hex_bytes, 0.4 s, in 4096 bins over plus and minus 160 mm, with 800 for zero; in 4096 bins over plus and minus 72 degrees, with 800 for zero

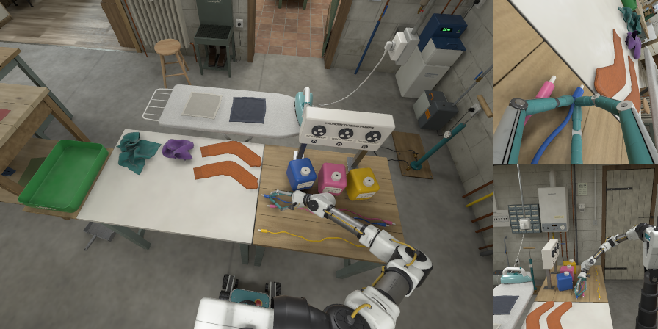R 124 1125 507, -73 59 36, 12 -41 91, 3, tips 0 -11 199, 4 2 198, -6 5 200. Base. Camera 1145, 0 85 53, 100 0 0

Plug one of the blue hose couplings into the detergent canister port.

7E77EB828800800800E8280077881789185181175586481C800800800
